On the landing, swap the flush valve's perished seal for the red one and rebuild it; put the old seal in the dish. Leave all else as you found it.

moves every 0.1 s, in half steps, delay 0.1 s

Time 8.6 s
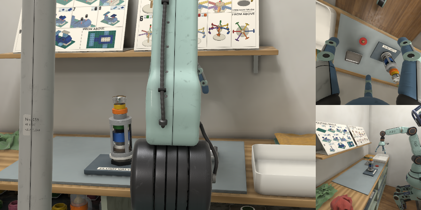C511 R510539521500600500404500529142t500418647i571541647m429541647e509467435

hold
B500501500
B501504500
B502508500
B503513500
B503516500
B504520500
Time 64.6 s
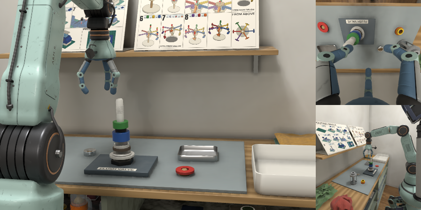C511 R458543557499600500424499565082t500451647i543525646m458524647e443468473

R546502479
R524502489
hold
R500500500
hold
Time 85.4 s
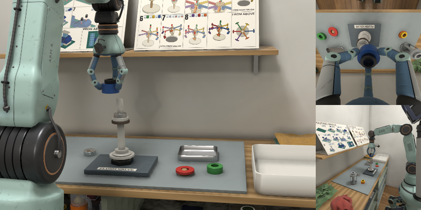C511 R460539550500600500425500566048t500468646i529517646m473515646e442465465

R426560484
R440578486
R450590490
R457594491
R460596491500500500500
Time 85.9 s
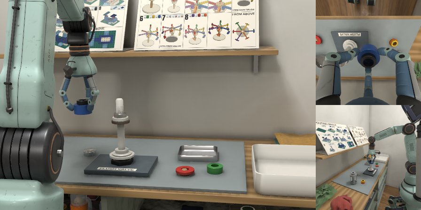C511 R440559545500600500425500566048t500468646i529517646m473515646e440465465

R460594491
R460592491
R460592491
R467590492i480487492m520490492
R474584493
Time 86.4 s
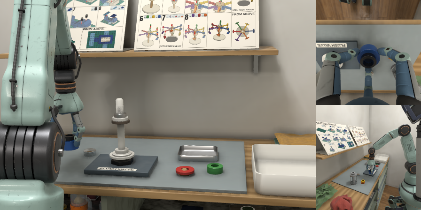C511 R430583543500600500425500566048t500468646i529517646m473515646e438468474

R487562496
R496544499
R499530499
R500520500500500500500m518488491
R500510500
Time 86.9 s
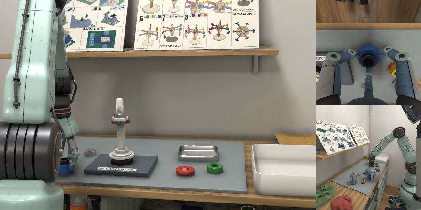C511 R426599542500600500425500566048t500468646i529516646m474516646e437473484

hold
R500500500
hold
Rt500513496i484491494m514492495
Rt500504499i494497499m505497499
R500498500t500499500i501500500m499500500
Rt500497500i503501500m497501500
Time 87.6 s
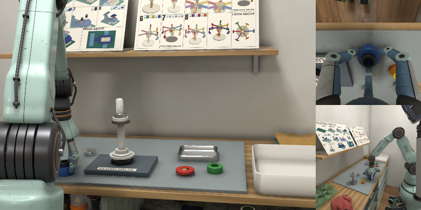C511 R426600542500600500425500566049t500468646i530516646m474516646e437473485

Rt500495500i504502500m496502500
Rt500492500i506504500m492505500
R500496500t500494500i504503500m493504500
R500482500t500497500i502502500
R500462500
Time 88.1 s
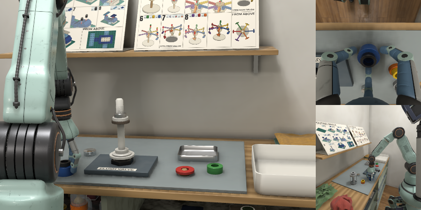C511 R426599542500600500425500566064t500459646i535520647m466520646e437473484

R506434503
R514410505
R530402506
R543402509
R549402512
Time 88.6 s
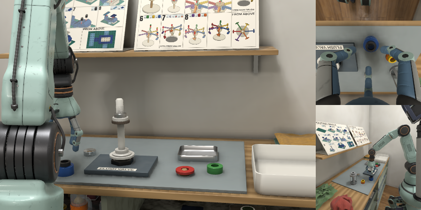C511 R429580543500600501425500566066t500459646i536520647m464521646e439467473

R549404512
R549404512
R552404512
R563416514
R579432517
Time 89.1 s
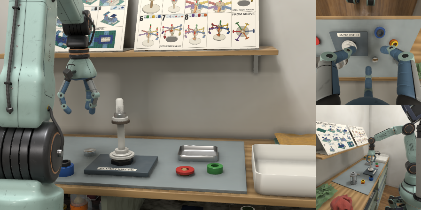C511 R443553546500600500425500566066t500459646i536520647m464521646e440464463

R592462521
R593486522
R576498518
R552502512
R526502504
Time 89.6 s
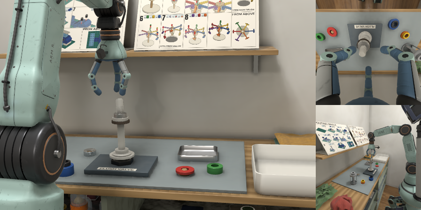C511 R467543551500600500425500566066t500459646i536520647m464521646e444467470

hold
R500502500500500500500
hold
hold
hold
